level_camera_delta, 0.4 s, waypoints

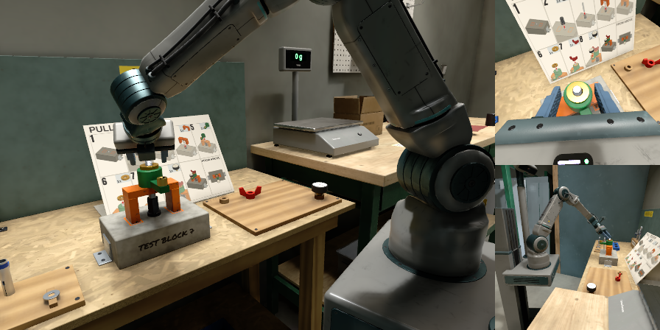R -229 155 671, -23 62 75, 95 0 30, 56. Base. Camera 355, -1 25 97, 100 2 0

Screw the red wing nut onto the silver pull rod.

R554476533486528499496 B500500500
